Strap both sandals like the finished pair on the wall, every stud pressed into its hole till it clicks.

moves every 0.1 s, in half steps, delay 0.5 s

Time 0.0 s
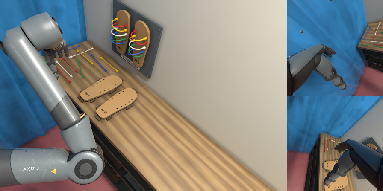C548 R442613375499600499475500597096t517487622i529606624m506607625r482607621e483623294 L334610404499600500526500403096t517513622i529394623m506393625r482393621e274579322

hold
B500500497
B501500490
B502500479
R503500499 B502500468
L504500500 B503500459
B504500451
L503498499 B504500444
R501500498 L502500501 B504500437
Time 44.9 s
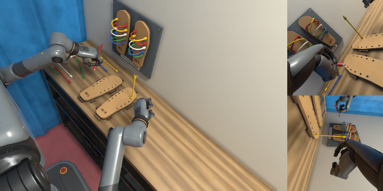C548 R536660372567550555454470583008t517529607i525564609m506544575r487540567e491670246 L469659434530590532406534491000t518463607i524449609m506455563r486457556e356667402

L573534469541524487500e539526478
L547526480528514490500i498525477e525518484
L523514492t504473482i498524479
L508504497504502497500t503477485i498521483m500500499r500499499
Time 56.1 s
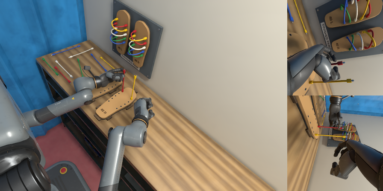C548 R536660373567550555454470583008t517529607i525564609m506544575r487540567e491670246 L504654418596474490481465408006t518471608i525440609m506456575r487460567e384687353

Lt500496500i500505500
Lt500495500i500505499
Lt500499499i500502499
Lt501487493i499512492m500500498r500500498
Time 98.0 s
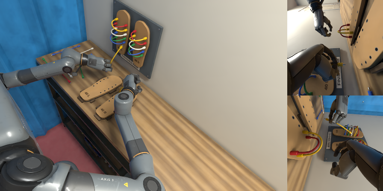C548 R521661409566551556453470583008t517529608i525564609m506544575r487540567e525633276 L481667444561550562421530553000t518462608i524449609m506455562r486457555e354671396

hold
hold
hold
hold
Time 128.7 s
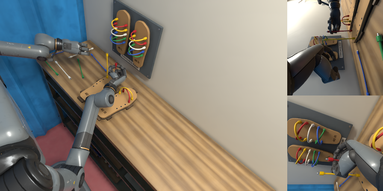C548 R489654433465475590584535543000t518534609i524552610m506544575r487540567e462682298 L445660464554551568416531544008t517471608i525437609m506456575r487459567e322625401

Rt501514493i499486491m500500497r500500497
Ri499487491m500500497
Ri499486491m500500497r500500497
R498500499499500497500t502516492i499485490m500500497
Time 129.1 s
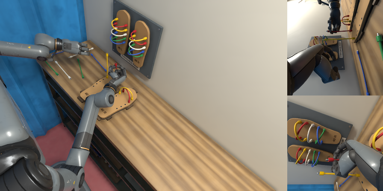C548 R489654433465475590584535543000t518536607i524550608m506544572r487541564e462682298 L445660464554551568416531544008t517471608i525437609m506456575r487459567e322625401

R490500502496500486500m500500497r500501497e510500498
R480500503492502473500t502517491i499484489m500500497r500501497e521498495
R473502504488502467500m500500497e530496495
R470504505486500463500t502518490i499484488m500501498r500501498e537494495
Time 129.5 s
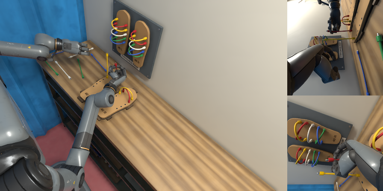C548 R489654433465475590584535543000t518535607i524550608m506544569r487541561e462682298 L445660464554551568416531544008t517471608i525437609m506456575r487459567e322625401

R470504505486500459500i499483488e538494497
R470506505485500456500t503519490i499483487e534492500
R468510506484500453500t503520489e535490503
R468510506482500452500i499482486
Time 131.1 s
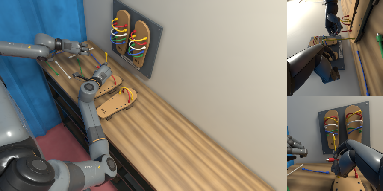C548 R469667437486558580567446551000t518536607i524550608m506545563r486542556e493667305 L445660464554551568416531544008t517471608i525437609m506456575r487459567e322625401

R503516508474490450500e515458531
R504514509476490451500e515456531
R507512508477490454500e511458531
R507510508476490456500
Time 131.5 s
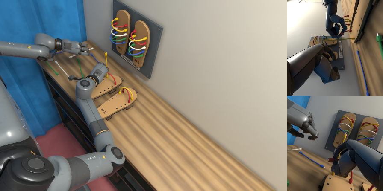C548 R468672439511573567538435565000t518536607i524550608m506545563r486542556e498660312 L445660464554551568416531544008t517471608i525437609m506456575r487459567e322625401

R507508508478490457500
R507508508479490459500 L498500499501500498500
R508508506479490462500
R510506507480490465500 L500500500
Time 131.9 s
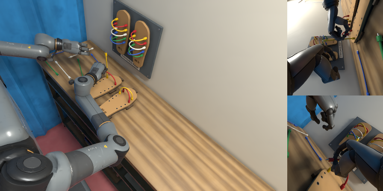C548 R470676440535576555508439579000t518536607i524550608m506545563r486542556e501651319 L445660464554550568416531544008t517471608i525437609m506456575r487459567e322625401

R508504506481490467500e500466521
R506502506483492473500e499470520
R504502505491496484500e499484511
hold
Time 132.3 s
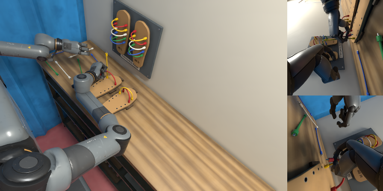C548 R473678442555569546484454587000t518536606i524550608m506545563r486542556e501644324 L445660464554550568416531544008t517471608i525437609m506456575r487459567e322626401

hold
hold
hold
hold
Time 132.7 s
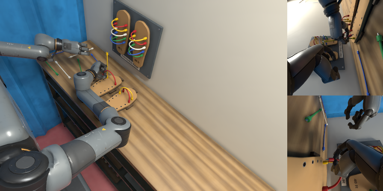C548 R475679443568561542469471591000t518536606i524550608m506545563r486542556e501638328 L445660464554550568416531544008t517471608i525437609m506456575r487459567e322626401

hold
R500498500503500495500
R501498503506500489500
R501500503507500486500
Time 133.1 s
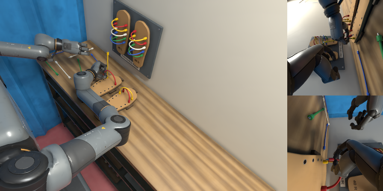C548 R475679443568560542469472591000t519536606i524550608m506545563r486542556e501638328 L445660464554550568416531544008t517471608i525437609m506456575r487459567e322626401

R503504504507500486500
R501508503507500490500
R499510502
R500512500
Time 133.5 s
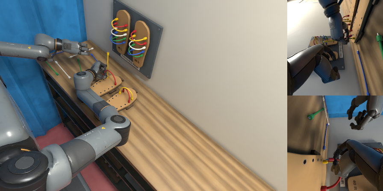C548 R475679443569558543468471590000t519536606i524550608m506545563r486542556e500639328 L445660464554550568416531544008t517471608i525437609m506456575r487459567e322626401

R500510500
R500508500
R500508500
R500508500
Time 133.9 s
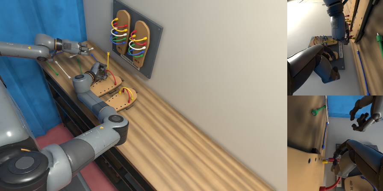C548 R475680444574549546466469589000t519536606i524550608m506545563r486542556e499640328 L445660464554550568416531544008t517471608i525437609m506456575r487459567e322626401

R501506498
R497504494496498503500
R492504489495498504500
R491506486494500506500
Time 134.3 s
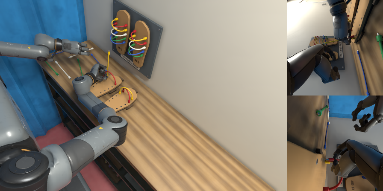C548 R475682444574549546466469589000t519536606i524550608m506545563r486542556e498641328 L445660464554550568416531544008t517471608i525437609m506456575r487459567e322626401

R493506487497500505500
R496506491498500504500
R496504495
hold
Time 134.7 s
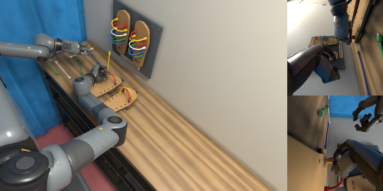C548 R475682443573551546466469589000t519536606i524550608m506545563r486542556e499641327 L445660464554550568416531544008t517471608i525437609m506456575r487459567e322626401

hold
hold
hold
R499504497
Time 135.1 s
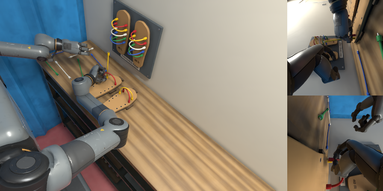C548 R474683441571554545467470589000t519536606i524550608m506545563r486542556e500642327 L445660464554550568416531544008t517471608i525437609m506456575r487459567e322626401

R499508497
R502512496
R502516496e500498500
R501516498
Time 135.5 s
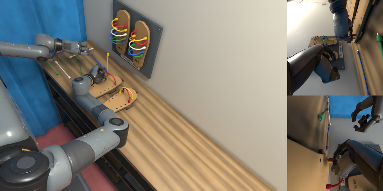C548 R474683441571554545467470589000t519536606i524550608m506545563r486542556e500642327 L445660464554550568416531544008t517471608i525437609m506456575r487459567e322626401

R501516498
hold
hold
R502504496t504526484i498476480 Lt500503500i500497500
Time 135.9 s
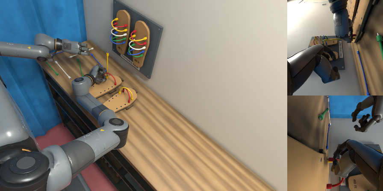C548 R474683441571554545467469589000t519537606i524551608m506545563r486542556e500642327 L445660464554550568416531544008t517471608i525437609m506456575r487459567e322626401

R502498496t503519489i499483487m500499503r500500502 Lt500505500i500495500
Rt500505498i500499497m500498507r500498506 Lt500504500
Rt499494501i501511500m500499507r500497507
Rt499492502i501513501m500500506r500498507
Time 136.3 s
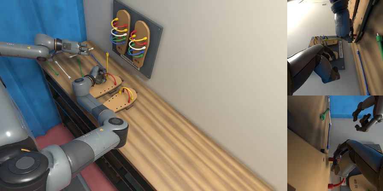C548 R474684441571554545467469589000t519537606i524551608m506545563r486542556e499642327 L444660464554550568416531544008t517471608i525437609m506456575r487459567e322626401

R501498498t499491502i501512501m500501506r500500505
R495498497i500505501
R489496494t500499500m500500504 L500500500
R476490485i500499500r500500501
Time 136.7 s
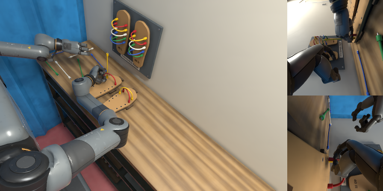C548 R474684441571554544467470589000t518537606i524553608m506543568r487541560e500641326 L444661464554550568416531544014t517475608i526432609m506456575r487459567e322626401

R466480475i500499500m500500501
R471458469501502498500i500499500m500500499
R487436468e521476495 L501500498
R514418469501504498500e534464486 L505508496490498497500
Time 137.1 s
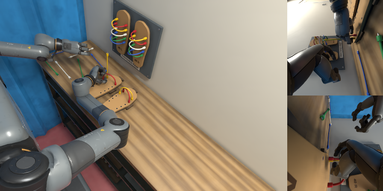C548 R474684440571554544467470590010t517528608i526565609m506544575r487540566e500641326 L445660464554550568416531544015t517475608i526432609m506456575r487459567e322626401

R542410468501506498500e544460476 L507516490480494491500
R563418463501506498500 L515524485466490487500
R578432455501506498500 L519530481451488481500
R588454449501506498500 L522526480442486476500
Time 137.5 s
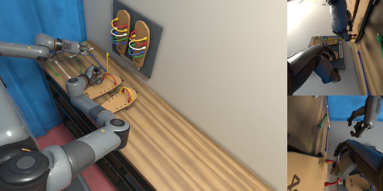C548 R468677434572554544467470590008t517529608i525564609m506544576r487540567e502639325 L445660464554550568416531544015t517475608i526432609m506456575r487459567e322626401

R595476444501506498500e550476422 L522522480439486474500
R599496441501506498500e545478415 L521516482438486476500e520568475
R599512441499506497500e536488410 L519510485438486476500e524568472
R595522444e526494412 L519504485436488475500e526562473
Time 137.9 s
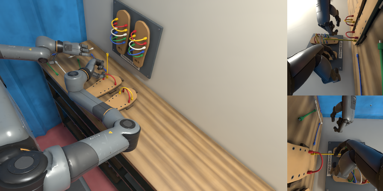C548 R478659427574553542470469590008t517529608i525564609m506544575r487540567e514632316 L447665461555558560417546532015t517475608i526432609m506456575r487459567e324636399

R587526451501504498500e519496422 L518500487437490474500
R564524464 L517496489439490474500
R540518476 L517494489438490476500
R519508490 L519490490436490475500
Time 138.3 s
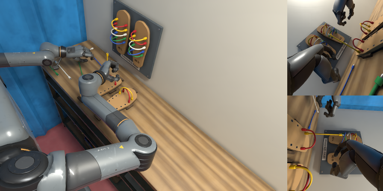C548 R499655414576552539474469591008t517529608i525564609m506544575r487540567e523628298 L452670457562570535426567496015t517475608i526432609m506456575r487459567e328651394

L518490491436490475500
R500500500 L518486491436490475500
L516484491436492475500
L517480489437492474500
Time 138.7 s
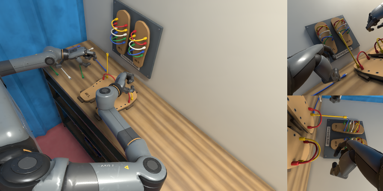C548 R516660405577551538475469592008t517529608i525564609m506544575r487540567e526627284 L456669453574567507442569457015t517475608i526432609m506456575r487459567e335663388

L519478490436492475500
L518476491436494475500
L518476491437494474500
L519476490437494474500
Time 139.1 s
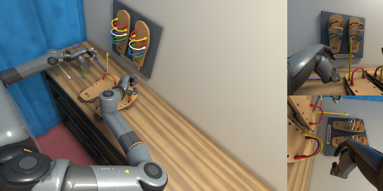C548 R518660404578551538475469592008t517529608i525564609m506544575r487540567e526627283 L461666450586549483457548423015t517475608i526432609m506456575r487459567e343673381

L519472490436494475500
L521472491440496477500
L524474492446496478500e539512482
L530482491461498484500e520504497
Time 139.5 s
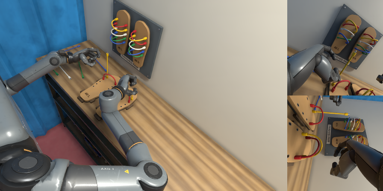C548 R518660404578551538475469592008t517529608i525564609m506544575r487540567e526627283 L465660448594519471468513406015t517475608i526432609m506456575r487459567e354680374

L532488490476498490500e512500507
L526496493487498495500e507500508
L518500496e503500508
L509500496
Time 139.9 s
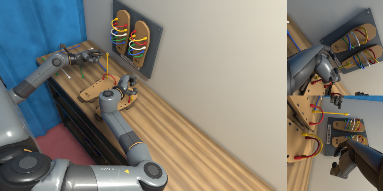C548 R518660404578551538475469592008t517529608i525564609m506544575r487540567e526627284 L469653446595487473470474408015t517475608i526432609m506456575r487459567e365685367

hold
L500498500
hold
L503500499t500497500i500503500
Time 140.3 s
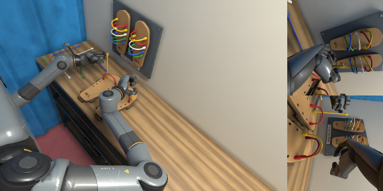C548 R518660404578551538475469592008t517529608i525564609m506544575r487540567e526627284 L476651444594476477469461413015t517475608i526432609m506456575r487459567e367685369

L509502496504500497500t500495500i499505500
L515502492506500497500
L514500494i499505500
L508500497i499505500
Lt500499500i499505500
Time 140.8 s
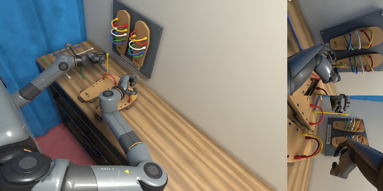C548 R518660404578551538475469592008t517529608i525564609m506544575r487540567e526627283 L476651444594476477469461413015t517475608i526432609m506456575r487459567e367685369

Lt500498500i499505500
Lt500497500i499505500
Lt500496500i499505500
Lt500496500i499505500
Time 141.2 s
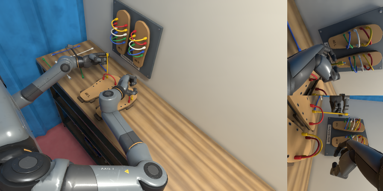C548 R518660404578551538475469592008t517529608i525564609m506544575r487540567e526627283 L479651443594475476469464412007t517470608i525438609m506456575r487459567e369685368

Lt500496500i499505500
Lt500496500i500505499
Lt500495499i499506498
Lt501494497i500506496r500500499
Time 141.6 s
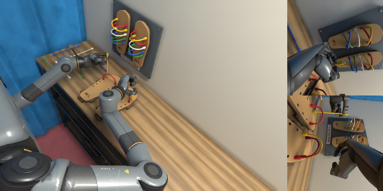C548 R518660404578551538475469592008t517529608i525564609m506544575r487540567e526627283 L479651443594475476469464412001t517468608i525444609m506456575r487459567e369685368

Lt503482490i499516488m500500497r500500497
Lt504473482i498523479
Lt505471480i498525476m500500497r500500497
Lm500500497r500500497
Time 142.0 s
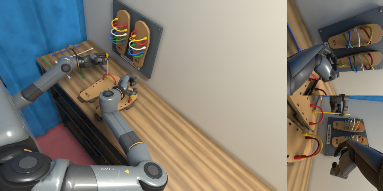C548 R518660404578551538475469592008t517529608i525564609m506544575r487540567e526627283 L479651443594476476469464412000t517466609i524448610m506456575r487459567e369685368

Lm500500497r500500497
Lm500500497r500500497
L501500498502500501500m500500497r500500497
L502500488513502505500m500500497
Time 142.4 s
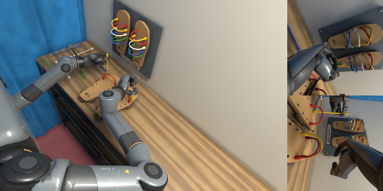C548 R518660404578551538475469592008t517529608i525564609m506544575r487540567e526627283 L479651443594476476469464412000t518463607i524450609m506456572r487459564e369685368

L506500476526502511500i498525477m500500497r500499497
L506502472533502515500m500500497
L508504468536502517500m500499498
L510506469540504519500m500499498r500499499
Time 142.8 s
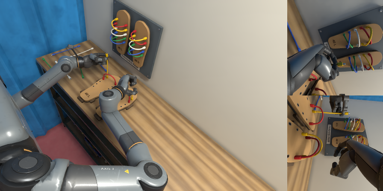C548 R518660404578551538475469592008t517529608i525564609m506544575r487540567e526627283 L479651443594476476469464412000t518463607i524450608m506456569r487459561e369685368

L511508467542504520500
L509510466545504522500r500499499
L509510466547506523500
L510514469550506522500
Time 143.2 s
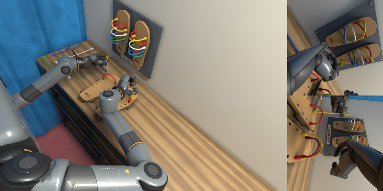C548 R518660404578551538475469592008t517529608i525564609m506544575r487540567e526627283 L480652437595490472470480407000t518463607i524450609m506456565r487458557e366685369

L510516469550508522500
L509518471550508524500
L509520475553508524500
L509520478553510524500
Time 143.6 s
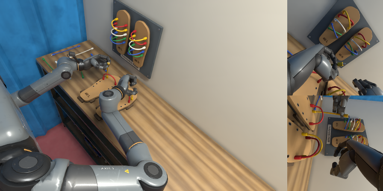C548 R518660404578551538475469592008t517529608i525564609m506544575r487540567e526627284 L483655430594515470469506405000t518463607i524450609m506455563r486457556e362683371

L509522482553510524500
L507524486555512524500
L508524489554512526500
L508522493554512526500
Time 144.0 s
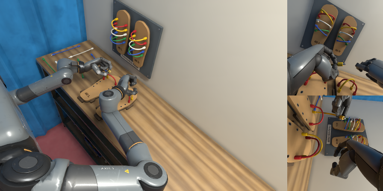C548 R518660404578551538475469592008t517529608i525564609m506544575r487540567e526627284 L484660424587542477460535415000t518463607i524450609m506455563r486457556e358681375

L508522497553514524500
L507520499553514524500
L505518503551514523500
L506516506551514523500
